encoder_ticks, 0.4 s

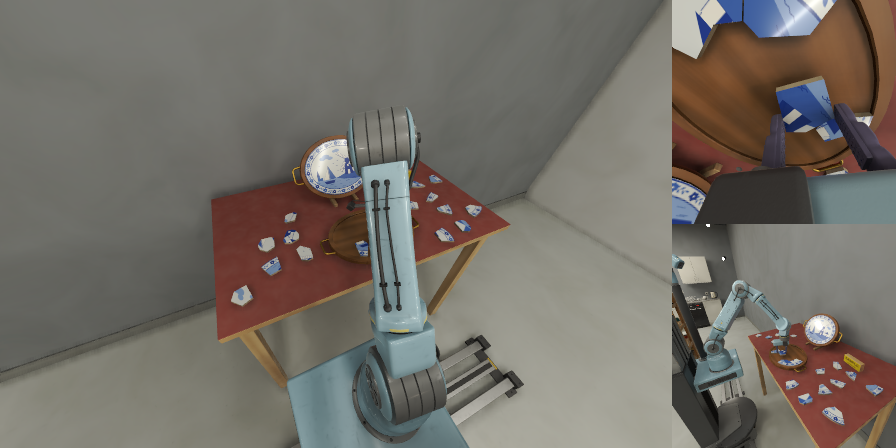R joints 8 33 -24 111 7 48 57, 485 -204 53, 0 1 -100, -92 39 1, 50. Torso joints 474. Base. Camera 15 152 625, 66 -29 -69, -40 -92 0
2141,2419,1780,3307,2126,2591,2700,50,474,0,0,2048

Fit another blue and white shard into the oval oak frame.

2172,2449,1745,3273,2153,2612,2796,47,473,0,0,2048
